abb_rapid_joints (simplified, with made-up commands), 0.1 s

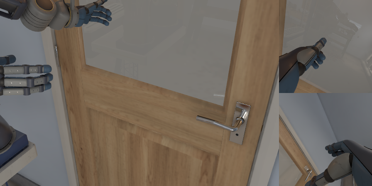R joints -37 -22 -21 135 -70 -28 133, 542 72 1348, 11 96 -24, 99 -10 6, 81, tips 13 -10 103, 18 89 104, 3 90 105, -11 90 102. L joints 66 -20 15 140 65 -20 31, 433 475 1280, 78 52 -34, 58 -81 10, 0, tips 53 -81 67, 20 -68 88, 4 -71 94, -11 -68 90. Torso joints 583. Camera 964 -247 1611, -43 71 -55, 86 52 -1
T_ROB_R: MoveAbsJ [-37.0,-21.8,-20.8,134.7,-69.7,-28.2,133.0], v10, fine, tool0;
T_ROB_R: g_MoveTo 80.6;
T_ROB_R: Set_thumb [12.5,-10.3,103.3];
T_ROB_R: Set_index [17.8,89.0,104.3];
T_ROB_R: Set_middle [3.3,89.6,105.3];
T_ROB_R: Set_ring [-10.6,89.9,102.2];
T_ROB_L: MoveAbsJ [66.3,-19.9,15.1,140.1,64.8,-20.0,31.2], v10, fine, tool0;
T_ROB_L: g_MoveTo 0.0;
T_ROB_L: Set_thumb [53.4,-81.5,66.7];
T_ROB_L: Set_index [19.8,-68.2,88.4];
T_ROB_L: Set_middle [4.1,-71.4,94.1];
T_ROB_L: Set_ring [-11.2,-68.0,90.5];
Set_torso [583.4];

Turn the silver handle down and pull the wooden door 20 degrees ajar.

T_ROB_R: MoveAbsJ [-37.0,-21.7,-20.9,134.7,-69.8,-28.3,133.0], v10, fine, tool0;
T_ROB_L: MoveAbsJ [66.3,-19.8,15.5,140.2,64.9,-20.2,30.9], v20, fine, tool0;
T_ROB_L: Set_thumb [54.9,-80.0,67.2];
T_ROB_L: Set_index [19.8,-68.0,88.3];
T_ROB_L: Set_middle [4.0,-71.5,93.7];
T_ROB_L: Set_ring [-11.3,-66.2,89.0];
